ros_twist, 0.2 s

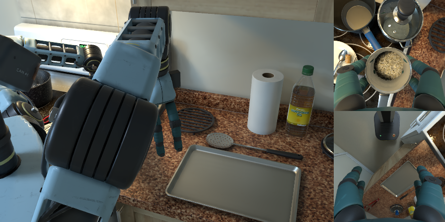R 347 38 383, 0 0 -100, 0 100 0, 112, tips 19 -66 131, 19 66 131, -19 66 131, -19 -66 131. L 360 572 156, 22 26 -94, 88 -47 7, 62, tips 19 37 131, 19 -41 131, -19 -40 131, -19 38 131. Camera 155 -510 797, 31 79 -54, 92 -39 -4

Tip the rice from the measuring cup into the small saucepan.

right_twist: {linear: {x: 0.000, y: 0.000, z: 0.000}, angular: {x: 0.00, y: 0.00, z: 0.00}}
right_gripper: {position: 0.112}
right_thumb: {thumb_x: 0.000, thumb_y: 0.000, thumb_z: 0.000}
right_index: {index_x: 0.000, index_y: 0.000, index_z: 0.000}
right_middle: {middle_x: 0.000, middle_y: 0.000, middle_z: 0.000}
right_ring: {ring_x: 0.000, ring_y: 0.000, ring_z: 0.000}
left_twist: {linear: {x: -0.006, y: 0.096, z: -0.003}, angular: {x: -0.18, y: -0.13, z: 0.70}}
left_gripper: {position: 0.047}
left_thumb: {thumb_x: 0.000, thumb_y: 0.000, thumb_z: 0.000}
left_index: {index_x: 0.000, index_y: 0.000, index_z: 0.000}
left_middle: {middle_x: 0.000, middle_y: 0.000, middle_z: 0.000}
left_ring: {ring_x: 0.000, ring_y: 0.000, ring_z: 0.000}
